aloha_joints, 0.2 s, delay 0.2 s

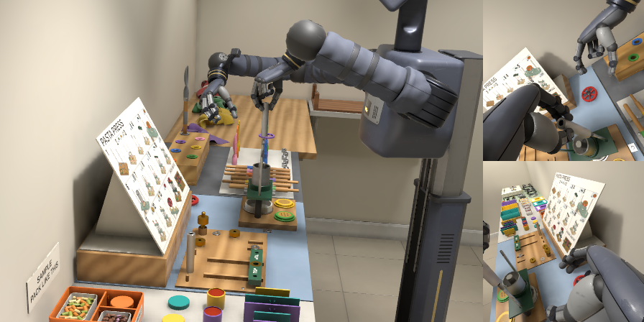R joints 64 65 -60 90 127 -69 -9, 502 -244 1057, -42 53 -73, 78 62 0, 62, tips 14 8 124, 24 85 125, 6 85 125, -10 40 66, -22 39 60. L joints 113 -5 -91 106 75 -93 107, 397 -137 1118, 2 1 -100, -100 6 -2, 9, tips 15 -33 124, 24 -56 125, 5 -59 126, -10 -43 56, -22 -41 51. Torso joints 721. Base. Camera 717 1595 1521, -14 -94 -31, -99 13 6
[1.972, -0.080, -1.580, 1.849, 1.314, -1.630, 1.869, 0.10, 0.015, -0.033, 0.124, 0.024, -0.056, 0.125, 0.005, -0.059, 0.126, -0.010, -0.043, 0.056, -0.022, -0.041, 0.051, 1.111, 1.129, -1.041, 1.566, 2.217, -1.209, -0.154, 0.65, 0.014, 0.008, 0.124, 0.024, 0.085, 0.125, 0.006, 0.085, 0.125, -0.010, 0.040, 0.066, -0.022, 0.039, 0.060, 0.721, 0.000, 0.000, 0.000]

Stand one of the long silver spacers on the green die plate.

[1.962, -0.085, -1.618, 1.865, 1.294, -1.603, 1.898, 0.00, 0.016, -0.048, 0.119, 0.023, -0.049, 0.123, 0.005, -0.051, 0.122, -0.011, -0.044, 0.055, -0.022, -0.041, 0.051, 1.113, 1.129, -1.040, 1.567, 2.217, -1.210, -0.152, 0.65, 0.015, 0.007, 0.124, 0.024, 0.085, 0.125, 0.006, 0.085, 0.125, -0.010, 0.040, 0.066, -0.021, 0.040, 0.059, 0.720, 0.000, 0.000, 0.000]
